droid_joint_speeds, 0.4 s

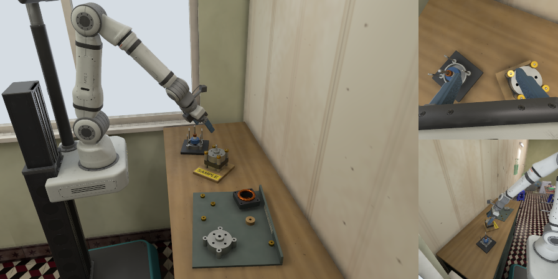R joints 15 4 133 54 26 95, 508 -40 172, 50 23 -83, 41 -91 0, 90. Torso joints 538. Camera 237 -1171 735, 22 85 -48, 97 -25 -1

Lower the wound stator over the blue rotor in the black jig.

[0.46, 0.29, -0.29, -0.04, 0.13, -0.14, 0.18, 0.000]
